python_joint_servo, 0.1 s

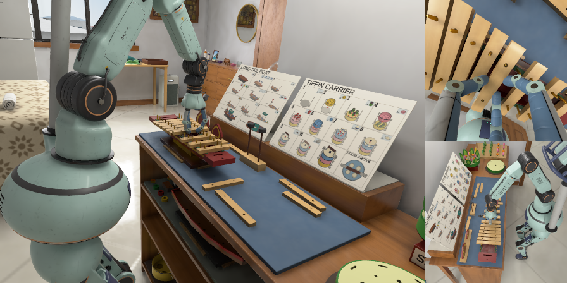R joints -22 20 117 -3 36 114, 389 166 128, 1 2 -100, -1 -100 -2, 29, tips 0 -24 147, 19 11 146, -18 12 147. Torso joints 289. Base. Camera -144 -860 501, 49 80 -34, 86 -50 7
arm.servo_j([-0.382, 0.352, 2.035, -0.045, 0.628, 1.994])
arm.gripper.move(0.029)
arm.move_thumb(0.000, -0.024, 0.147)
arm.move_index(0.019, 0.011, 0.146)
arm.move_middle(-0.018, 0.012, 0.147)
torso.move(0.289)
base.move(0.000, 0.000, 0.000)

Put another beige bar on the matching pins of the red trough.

arm.gripper.move(0.028)
arm.move_thumb(0.000, -0.023, 0.147)
arm.move_index(0.020, 0.011, 0.147)
arm.move_middle(-0.019, 0.012, 0.147)
